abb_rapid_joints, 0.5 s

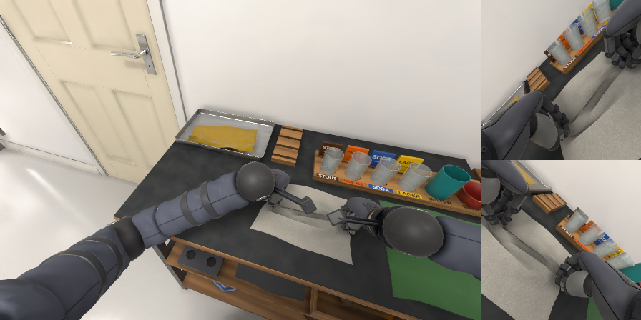R joints 62 67 -84 139 32 -79 82, 412 -225 15, -1 0 -100, 100 -8 -1, 0, tips 17 52 122, 21 66 125, 3 56 125, -13 56 121, -27 58 109. L joints 42 12 -59 112 19 -90 43, 475 -48 15, 3 -1 -100, -91 42 -3, 0, tips 16 -31 123, 22 -46 124, 7 -46 125, -13 -47 122, -28 -49 110. Torso joints 609. Base. Head 7 46. Camera 129 10 522, 69 8 -72, 12 -99 0
T_ROB_R: MoveAbsJ [62.2,67.0,-83.8,139.4,32.3,-78.9,82.4], vmax, fine, tool0;
T_ROB_R: g_MoveTo 0.0;
T_ROB_R: Set_thumb [17.2,51.9,122.3];
T_ROB_R: Set_index [20.7,66.0,124.6];
T_ROB_R: Set_middle [2.8,55.6,125.1];
T_ROB_R: Set_ring [-12.5,56.0,121.2];
T_ROB_R: Set_little [-27.3,58.1,109.4];
T_ROB_L: MoveAbsJ [42.1,12.5,-58.8,111.9,19.3,-90.4,43.0], vmax, fine, tool0;
T_ROB_L: g_MoveTo 0.0;
T_ROB_L: Set_thumb [15.9,-31.5,123.1];
T_ROB_L: Set_index [21.7,-45.8,124.1];
T_ROB_L: Set_middle [7.4,-45.6,124.8];
T_ROB_L: Set_ring [-12.9,-47.4,121.9];
T_ROB_L: Set_little [-27.6,-49.3,109.5];
Set_torso [608.8];
Set_base [0.0,0.0,0.0];
Set_head [6.9,45.8];

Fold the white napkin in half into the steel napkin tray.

T_ROB_R: MoveAbsJ [63.1,67.2,-83.0,140.1,34.2,-79.9,82.0], vmax, fine, tool0;
T_ROB_R: Set_thumb [18.4,75.3,109.0];
T_ROB_R: Set_index [20.7,51.4,119.9];
T_ROB_R: Set_middle [4.1,47.5,121.4];
T_ROB_R: Set_ring [-12.5,56.1,121.2];
T_ROB_R: Set_little [-27.0,58.4,109.4];
T_ROB_L: MoveAbsJ [42.7,12.2,-58.4,112.4,19.8,-91.7,42.9], vmax, fine, tool0;
T_ROB_L: Set_thumb [18.6,-58.8,112.0];
T_ROB_L: Set_index [18.5,-31.4,116.8];
T_ROB_L: Set_middle [5.1,-38.7,120.7];
T_ROB_L: Set_ring [-12.9,-47.8,121.9];
T_ROB_L: Set_little [-27.5,-49.3,109.5];
